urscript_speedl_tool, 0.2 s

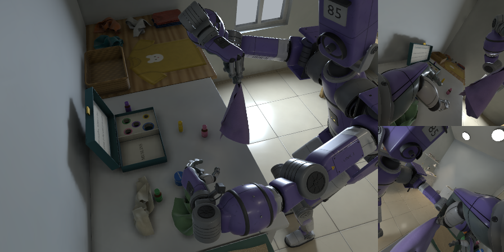R 119 529 693, 24 94 -25, 64 -35 -69, 0, tips 14 41 124, 17 52 126, 6 45 63, -10 43 56. L 23 710 509, 49 42 76, 84 0 -55, 26, tips 15 -19 124, 15 -75 125, 6 -44 74, -10 -40 66. Base. Camera 971, -3 72 69, 100 5 0

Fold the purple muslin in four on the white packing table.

speedl(in_tool([0.000, 0.000, 0.000, 0.00, 0.00, 0.00]), a=5) # right
rq_move(254) # right
set_thumb([0.000, 0.000, 0.000]) # right
set_index([0.000, 0.000, 0.000]) # right
set_middle([0.000, 0.000, 0.000]) # right
set_ring([0.000, 0.000, 0.000]) # right
speedl(in_tool([0.000, 0.000, 0.000, 0.00, 0.00, 0.00]), a=5) # left
rq_move(185) # left
set_thumb([0.000, 0.000, 0.000]) # left
set_index([0.000, 0.000, 0.000]) # left
set_middle([0.000, 0.000, 0.000]) # left
set_ring([0.000, 0.000, 0.000]) # left
set_base([0.000, 0.000, 0.00])
